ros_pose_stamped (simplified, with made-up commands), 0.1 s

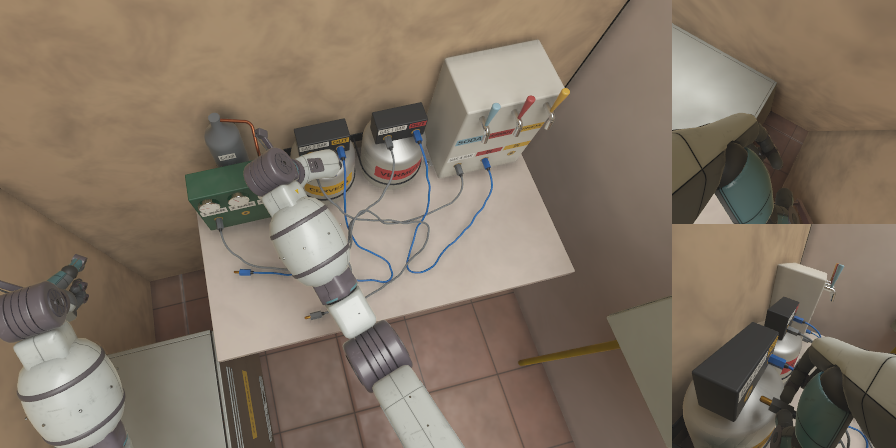R 893 -356 215, 26 -8 -96, -25 -97 1, 4, tips 24 36 135, 27 66 137, 9 56 78. L 896 231 304, 68 -44 -58, 28 -58 77, 16, tips 24 -32 133, 25 -84 135, 9 -54 93. Base. Camera 395 -121 1243, 32 -18 -93, -50 -86 0
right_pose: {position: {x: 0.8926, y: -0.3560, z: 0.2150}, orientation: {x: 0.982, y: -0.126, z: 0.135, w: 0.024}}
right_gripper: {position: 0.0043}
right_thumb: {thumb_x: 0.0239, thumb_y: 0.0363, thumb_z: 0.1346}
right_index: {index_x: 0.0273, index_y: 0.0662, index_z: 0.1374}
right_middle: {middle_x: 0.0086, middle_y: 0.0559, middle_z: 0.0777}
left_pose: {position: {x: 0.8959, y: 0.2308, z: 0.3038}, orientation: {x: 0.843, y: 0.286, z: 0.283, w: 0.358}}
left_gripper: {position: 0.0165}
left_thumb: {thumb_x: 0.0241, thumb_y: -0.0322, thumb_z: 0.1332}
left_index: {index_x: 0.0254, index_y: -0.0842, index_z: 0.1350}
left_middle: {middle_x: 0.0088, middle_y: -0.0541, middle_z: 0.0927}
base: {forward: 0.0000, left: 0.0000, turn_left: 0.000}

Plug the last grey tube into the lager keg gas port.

right_pose: {position: {x: 0.8958, y: -0.3561, z: 0.2162}, orientation: {x: 0.982, y: -0.129, z: 0.133, w: 0.024}}
right_gripper: {position: 0.0000}
right_thumb: {thumb_x: 0.0251, thumb_y: 0.0494, thumb_z: 0.1286}
right_index: {index_x: 0.0304, index_y: 0.0521, index_z: 0.1283}
right_middle: {middle_x: 0.0085, middle_y: 0.0558, middle_z: 0.0779}
left_pose: {position: {x: 0.8960, y: 0.2310, z: 0.3039}, orientation: {x: 0.843, y: 0.286, z: 0.283, w: 0.358}}
left_thumb: {thumb_x: 0.0240, thumb_y: -0.0322, thumb_z: 0.1332}
left_index: {index_x: 0.0254, index_y: -0.0840, index_z: 0.1349}
left_middle: {middle_x: 0.0088, middle_y: -0.0541, middle_z: 0.0928}
base: {forward: 0.0000, left: -0.0001, turn_left: 0.000}
